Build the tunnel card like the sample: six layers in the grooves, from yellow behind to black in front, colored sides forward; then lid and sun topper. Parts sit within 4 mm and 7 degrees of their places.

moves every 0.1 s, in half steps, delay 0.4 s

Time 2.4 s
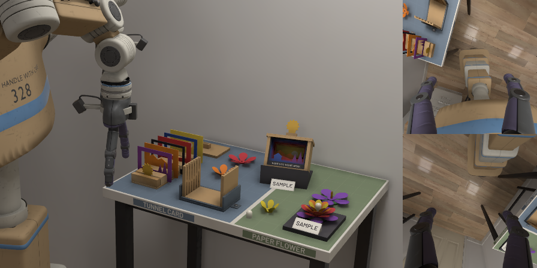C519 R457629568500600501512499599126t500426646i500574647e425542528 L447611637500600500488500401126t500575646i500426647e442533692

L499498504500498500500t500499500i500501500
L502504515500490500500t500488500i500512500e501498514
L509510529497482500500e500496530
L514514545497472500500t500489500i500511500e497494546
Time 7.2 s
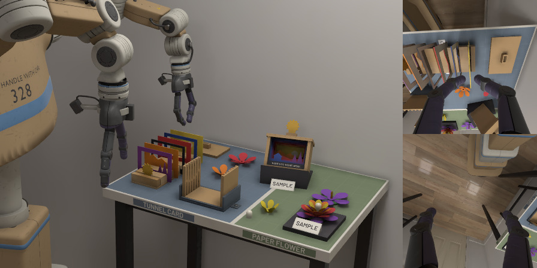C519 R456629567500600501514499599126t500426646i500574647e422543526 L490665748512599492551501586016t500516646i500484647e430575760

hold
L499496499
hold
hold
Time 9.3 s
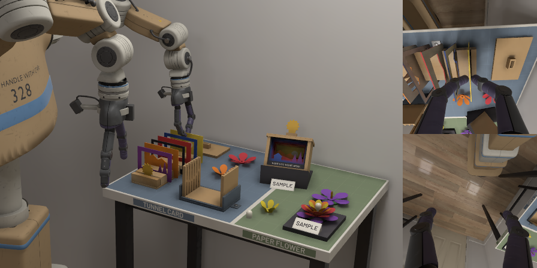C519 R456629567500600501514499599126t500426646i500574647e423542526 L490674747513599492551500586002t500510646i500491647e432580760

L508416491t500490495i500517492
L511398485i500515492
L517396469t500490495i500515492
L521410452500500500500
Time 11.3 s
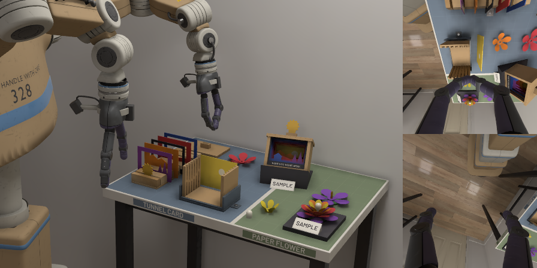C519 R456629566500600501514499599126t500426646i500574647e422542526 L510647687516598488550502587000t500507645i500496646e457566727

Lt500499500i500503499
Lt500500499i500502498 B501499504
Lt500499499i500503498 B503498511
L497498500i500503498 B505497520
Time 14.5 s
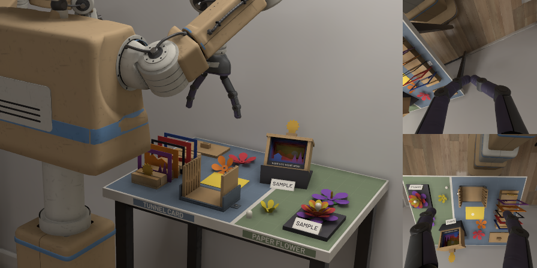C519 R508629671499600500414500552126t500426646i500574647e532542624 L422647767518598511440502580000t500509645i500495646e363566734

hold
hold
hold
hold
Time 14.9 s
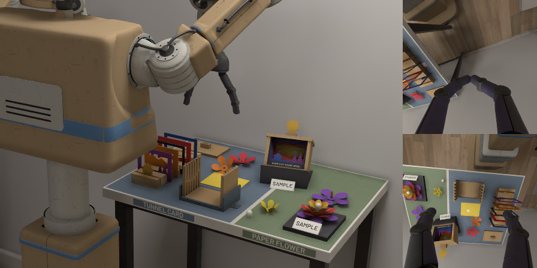C519 R507629678499600500411499546126t500426646i500574647e534542632 L415647768517598512435502576000t500509645i500495646e358566732

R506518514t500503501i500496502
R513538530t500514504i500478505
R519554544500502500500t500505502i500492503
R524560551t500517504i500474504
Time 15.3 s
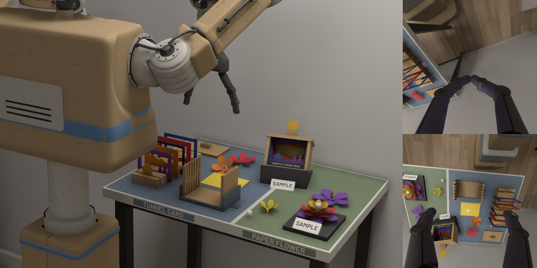C519 R507629677499600500411499546126t500426646i500574647e534542632 L415647768517598512435502576000t500509645i500495646e358566732

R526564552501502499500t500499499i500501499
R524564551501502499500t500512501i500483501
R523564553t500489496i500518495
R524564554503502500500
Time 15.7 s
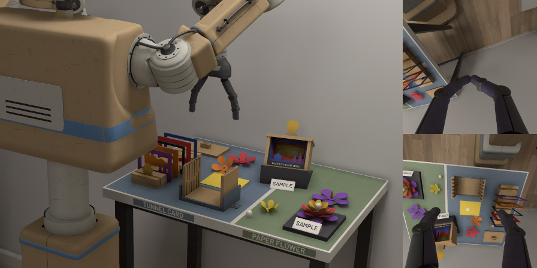C519 R509635683499600499412499547110t500435649i500561651e533547637 L415647768517598512435502576000t500509645i500495646e358566732

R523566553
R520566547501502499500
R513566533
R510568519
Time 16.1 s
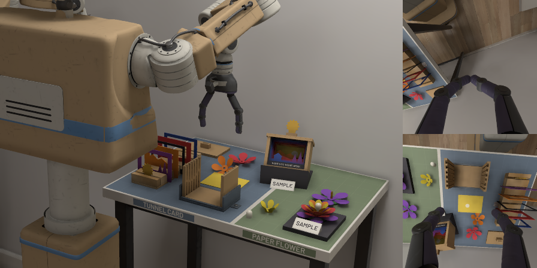C519 R515649695499600499412500548094t500441650i500552651e530557647 L415647768517598512435502576000t500509645i500495646e358566732

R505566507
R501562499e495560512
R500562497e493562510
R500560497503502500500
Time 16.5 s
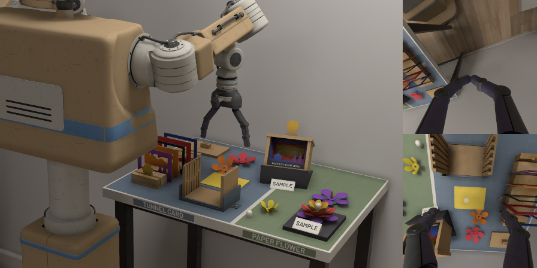C519 R519663705500600499413500549124t500429646i500570647e524569656 L415647768517598512435502576000t500509645i500495646e358566732

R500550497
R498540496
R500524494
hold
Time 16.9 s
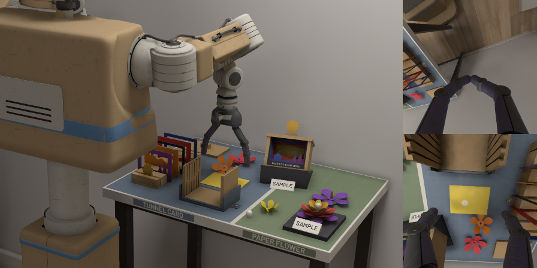C519 R519677706500600499413500549125t500429646i500570647e523580658 L415647768517598512435502576000t500509645i500495646e358566731

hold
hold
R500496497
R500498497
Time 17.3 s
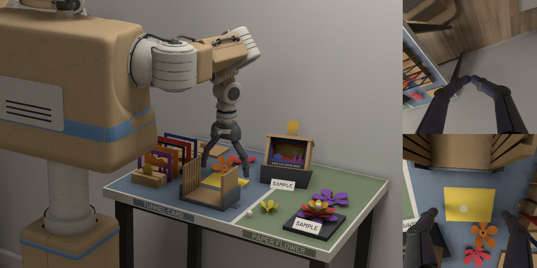C519 R519686706500600500413500550125t500429646i500570647e522587659 L415647768517598512435502576000t500509645i500495646e358566732

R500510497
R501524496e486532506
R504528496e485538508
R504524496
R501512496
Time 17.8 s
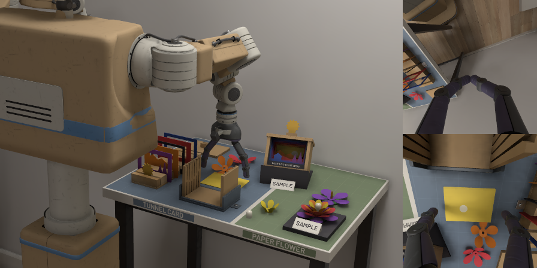C519 R520687706500600500413500550125t500429646i500570647e522587659 L415647768517598512435502576000t500509645i500495646e358566732

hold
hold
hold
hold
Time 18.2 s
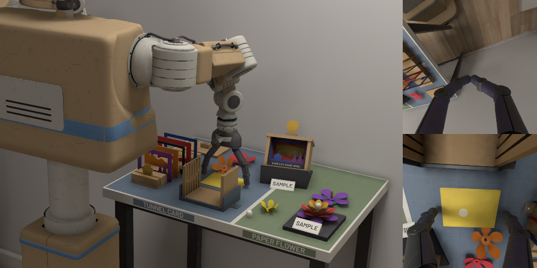C519 R520693706500600500413500550125t500429646i500570647e520592659 L415647768517598512435502576000t500509645i500495646e358566732

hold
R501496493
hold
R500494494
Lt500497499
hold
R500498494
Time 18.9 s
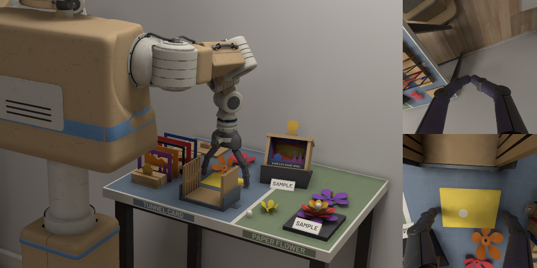C519 R520693706500600500413500550125t500429646i500570647e520593659 L415647768517598512435502576000t500509645i500495646e358566732

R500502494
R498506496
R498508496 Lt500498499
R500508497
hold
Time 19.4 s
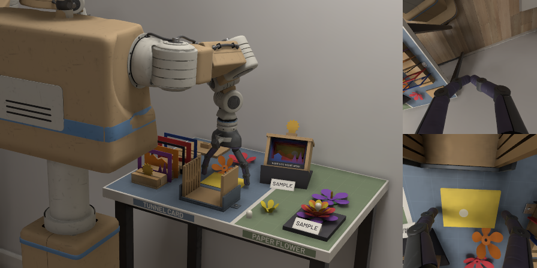C519 R520692706500600500413500550125t500429646i500570647e521592659 L415647768517598512435502576000t500508645i500495646e358566732

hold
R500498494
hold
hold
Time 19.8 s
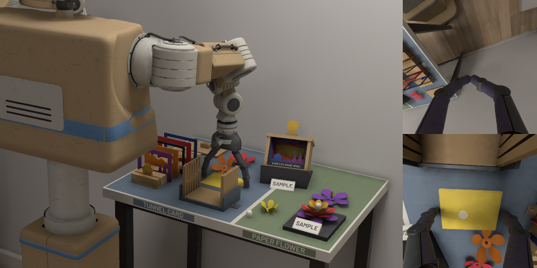C519 R520694706500600500413500550125t500429646i500570647e520594659 L415647768517598512435502576000t500508645i500495646e358566732

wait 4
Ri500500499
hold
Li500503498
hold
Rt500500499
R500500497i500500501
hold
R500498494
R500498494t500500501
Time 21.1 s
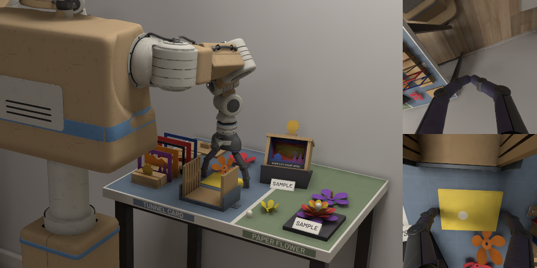C519 R520695706500600500413500550125t500429646i500571646e519594659 L415647768517598512435502576000t500508645i500495646e358566732

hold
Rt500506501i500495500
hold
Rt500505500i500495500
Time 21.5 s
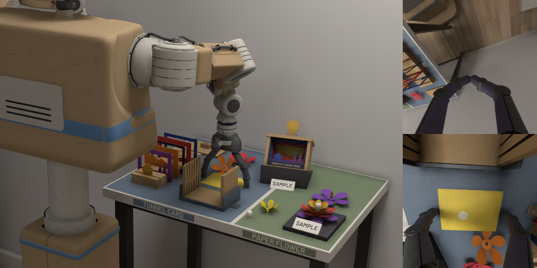C519 R520695706500600500413500550126t500429645i500571647e519594659 L415647768517598512435502576000t500508645i500495646e358566732

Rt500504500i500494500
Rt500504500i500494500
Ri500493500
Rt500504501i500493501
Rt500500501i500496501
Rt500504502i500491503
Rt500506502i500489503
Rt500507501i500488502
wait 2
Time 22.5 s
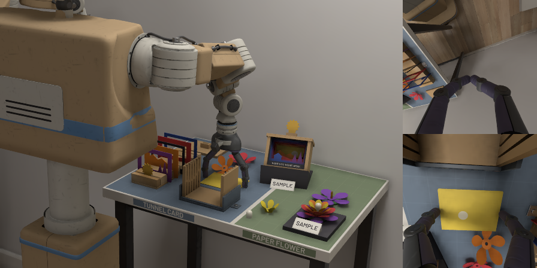C519 R520695706500600500413500550114t500434646i500564646e519594659 L415647768517598512435502576000t500508645i500495646e358566732

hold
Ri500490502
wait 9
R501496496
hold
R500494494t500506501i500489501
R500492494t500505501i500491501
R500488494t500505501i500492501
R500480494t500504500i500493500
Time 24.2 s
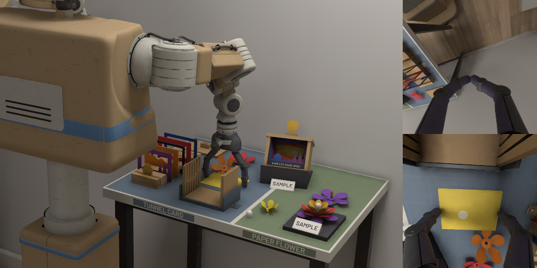C519 R520694706500600500413500550107t500437646i500561647e519594659 L415647768517598512435502576000t500508645i500495646e358566732

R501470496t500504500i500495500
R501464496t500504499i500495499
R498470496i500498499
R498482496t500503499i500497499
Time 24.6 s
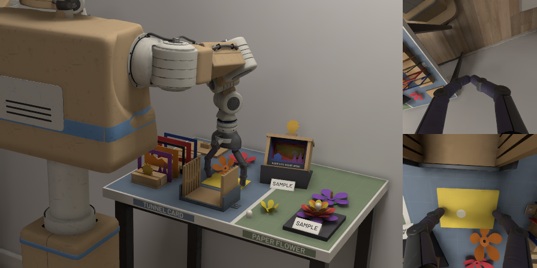C519 R520693706500600500413500550092t500443647i500551648e520593659 L415647768517598512435502576000t500508645i500495646e358566732

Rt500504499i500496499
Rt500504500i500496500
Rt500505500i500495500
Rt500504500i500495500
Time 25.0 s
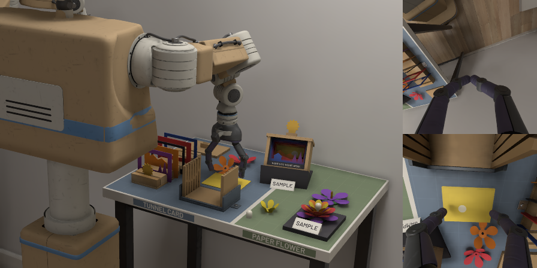C519 R520687706500600500413500550082t500447647i500546647e522589658 L415647768517598512435502576000t500508645i500495646e358566732

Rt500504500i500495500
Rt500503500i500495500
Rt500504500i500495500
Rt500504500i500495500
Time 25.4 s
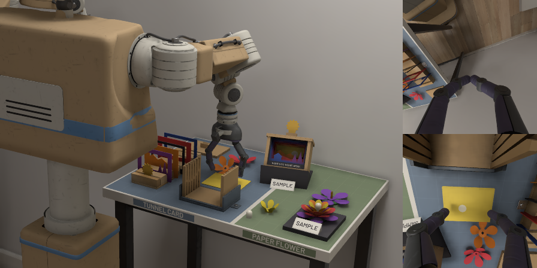C519 R520687706500600500413500550073t500452646i500542647e522589658 L415647768517598512435502576000t500508645i500495646e358566732

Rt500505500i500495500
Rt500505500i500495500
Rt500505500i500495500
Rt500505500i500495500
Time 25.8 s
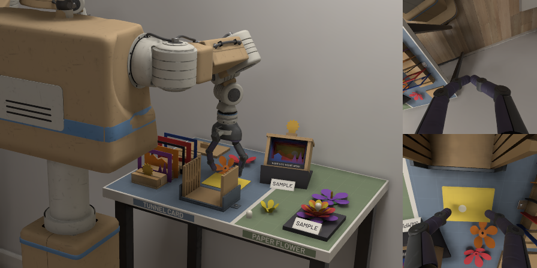C519 R520687706500600500413500550063t500457646i500536647e522589658 L415647768517598512435502576000t500508645i500495646e358566732

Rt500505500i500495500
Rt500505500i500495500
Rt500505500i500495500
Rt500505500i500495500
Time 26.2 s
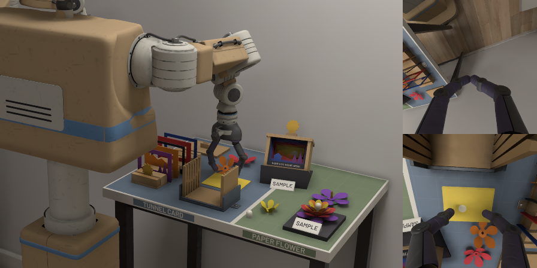C519 R520687706500600500413500550052t500462646i500531647e522589658 L415647768517598512435502576000t500508645i500495646e358566732

Rt500505500i500495500 Li500504499
Rt500505500i500495500
Rt500505500i500495500
Rt500505500i500495500
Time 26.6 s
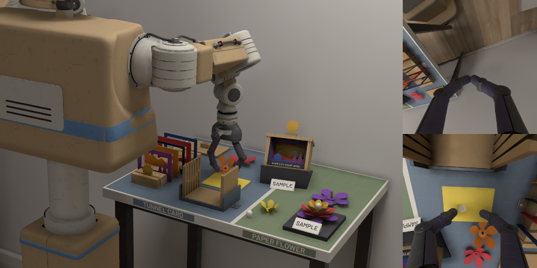C519 R520687706500600500413500550040t500468646i500525647e522589658 L415647768517598512435502576000t500508645i500495646e358566732

Rt500505500i500495500
Rt500505500i500495500
Rt500505500i500495500
Rt500505500i500495500
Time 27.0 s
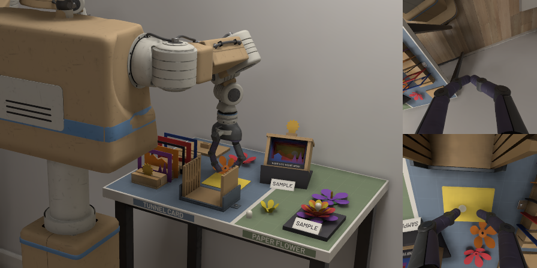C519 R520687706500600500413500550029t500474646i500520647e522589658 L415647768517598512435502576000t500508645i500495646e358566732

Rt500505500i500495500
Rt500505500i500495500
Rt500505500i500495500
Rt500505500i500495500
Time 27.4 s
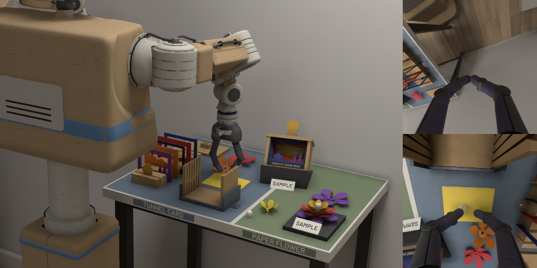C519 R520687706500600500413500550017t500480646i500514647e522589658 L415647768517598512435502576000t500508645i500495646e358566732

Rt500505500i500495500
Rt500503500i500499500
Rt500488500i500516500
Rt500475500i500529500
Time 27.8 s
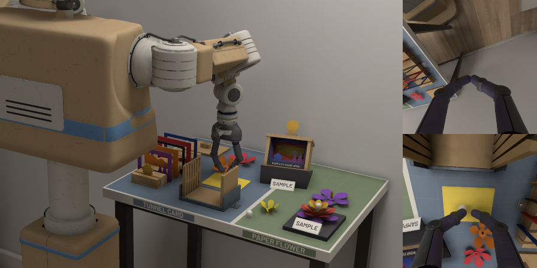C519 R520687706500600500413500550006t500486646i500509647e522589658 L415647768517598512435502576000t500508645i500495646e358566732

Rt500468500i500538500
Rt500462500i500541500
Rt500461499i500541499
Rt500471499
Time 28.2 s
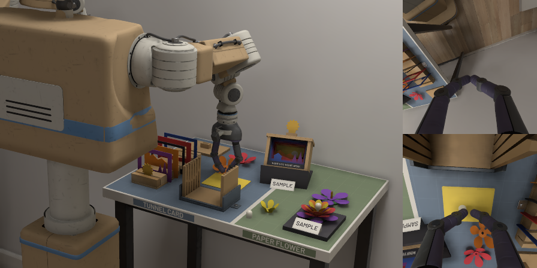C519 R520687706500600500413500550012t500484646i500512647e522589658 L415647768517598512435502576000t500508645i500495646e358566732

Rt500485499
Ri500506499
Rt500499500
hold
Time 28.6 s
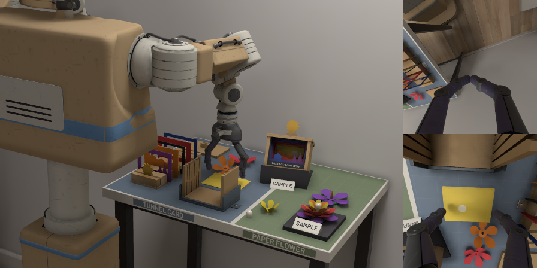C519 R520687706500600500413500550105t500438647i500560648e522589658 L415647768517598512435502576000t500508645i500495646e358566732

hold
hold
hold
R501500496 Li500503498
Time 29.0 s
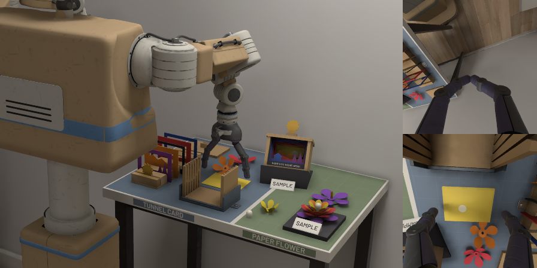C519 R520687706500600500413500550124t500429646i500570647e522589658 L415647768517598512435502576000t500508645i500495646e358566732

hold
hold
R498498496
R498500496
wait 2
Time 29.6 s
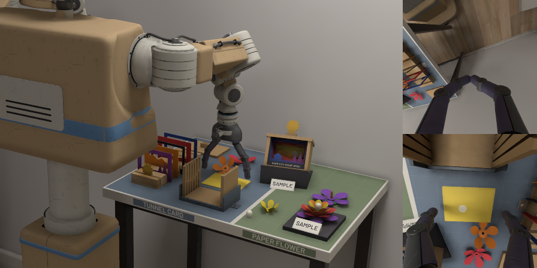C519 R520687706500600500413500550125t500429646i500570647e522589658 L415647768517598512435502576000t500508645i500495646e358566732

R501498496
R501500496
R500500494
hold
R500498494
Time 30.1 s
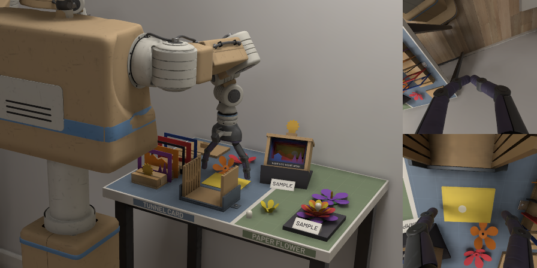C519 R520688706500600500413500550125t500429646i500570647e522589658 L415647768517598512435502576000t500508645i500495646e358566732

R501498496
R501500496
hold
hold
R500498494
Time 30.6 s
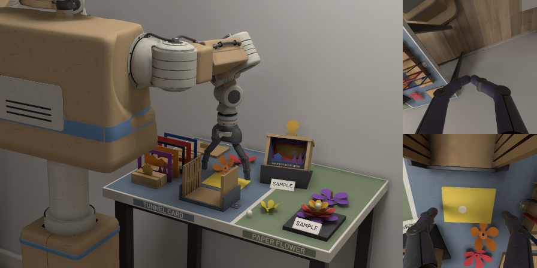C519 R520688706500600500413500550125t500429646i500570647e522590658 L415647768517598512435502576000t500508645i500495646e358566732

R500500494
hold
hold
R500498497
R501500496
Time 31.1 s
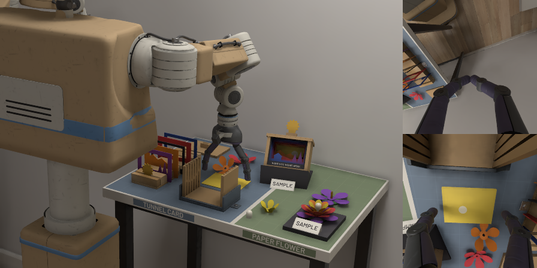C519 R520689706500600500413500550125t500429646i500570647e522590658 L415647768517598512435502576000t500508645i500495646e358566732

hold
Li500504499
R498498496
R498500496
hold
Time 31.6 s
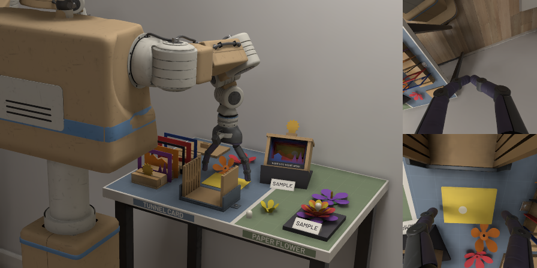C519 R520689706500600500413500550125t500429646i500570647e522590658 L415647768517598512435502576000t500508645i500495646e358566732

R501500496
hold
hold
R500498494
R500500494
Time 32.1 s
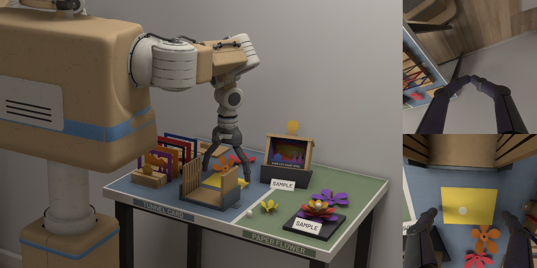C519 R520690706500600500413500550125t500429646i500570647e522591658 L415647768517598512435502576000t500508645i500495646e358566732

hold
hold
R501498496
R501500496
hold
